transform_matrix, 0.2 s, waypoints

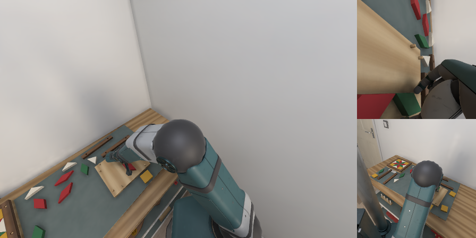R 331 531 40, 49 6 -87, -13 99 0, 31, tips 14 15 124, 15 79 126, 6 43 71. Base. Camera 21 178 680, 71 4 -71, 6 -100 0
matrix: -0.864 -0.126 0.487 0.331 -0.110 0.992 0.062 0.531 -0.491 0.000 -0.871 0.040; gripper: 0.031; thumb: 0.014 0.015 0.124; index: 0.015 0.079 0.126; middle: 0.006 0.043 0.071
base: 0.000 0.000 0.000

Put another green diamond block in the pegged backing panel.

thumb: 0.015 0.014 0.124; index: 0.015 0.078 0.126; middle: 0.006 0.043 0.073
